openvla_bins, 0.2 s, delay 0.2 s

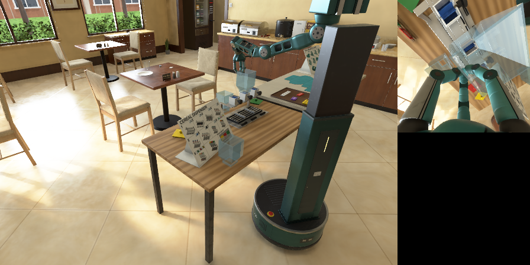R 322 -456 1803, 13 93 35, -35 37 -86, 0, tips 0 -6 151, 10 5 153, -6 3 152. Base. Camera 1613, -2 -86 -51

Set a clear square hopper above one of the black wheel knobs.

128 132 130 128 128 128 48 128 128 128 128 128 128 128 128 128 128 128 128
